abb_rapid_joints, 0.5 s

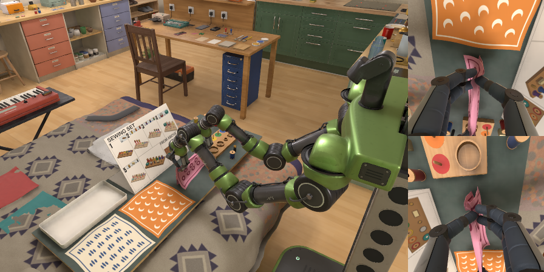R joints -13 42 84 -10 -86 -169, 734 -92 105, 0 0 -100, -100 2 0, 0, tips 0 -7 142, 12 7 144, -12 8 145. L joints -12 44 81 -7 -86 -172, 740 100 106, -3 0 -100, 100 -2 -3, 0, tips 0 7 141, 12 -6 144, -12 -6 144. Torso joints 362. Base. Camera 17 947 1042, 47 -68 -56, -83 -56 -1
T_ROB_R: MoveAbsJ [-13.1,41.9,84.1,-9.6,-85.9,-168.5], vmax, fine, tool0;
T_ROB_R: g_MoveTo 0.0;
T_ROB_R: Set_thumb [0.0,-6.5,141.8];
T_ROB_R: Set_index [11.5,7.0,144.0];
T_ROB_R: Set_middle [-11.5,7.7,144.5];
T_ROB_L: MoveAbsJ [-11.8,43.7,81.4,-6.7,-86.2,-171.6], vmax, fine, tool0;
T_ROB_L: g_MoveTo 0.0;
T_ROB_L: Set_thumb [0.0,6.5,141.1];
T_ROB_L: Set_index [11.5,-6.4,144.0];
T_ROB_L: Set_middle [-11.5,-5.9,143.8];
Set_torso [361.5];
Set_base [0.0,0.0,0.0];

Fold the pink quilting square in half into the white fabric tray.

T_ROB_R: MoveAbsJ [-13.1,45.1,85.4,-9.6,-90.4,-169.3], vmax, fine, tool0;
T_ROB_R: Set_thumb [0.0,8.3,133.8];
T_ROB_R: Set_index [11.5,-5.4,138.9];
T_ROB_R: Set_middle [-11.5,-4.9,139.0];
T_ROB_L: MoveAbsJ [-11.7,46.9,82.5,-6.6,-90.7,-172.1], vmax, fine, tool0;
T_ROB_L: Set_thumb [0.0,-7.5,133.9];
T_ROB_L: Set_index [11.5,6.3,138.1];
T_ROB_L: Set_middle [-11.5,5.8,138.3];
Set_base [0.0,-0.2,0.0];
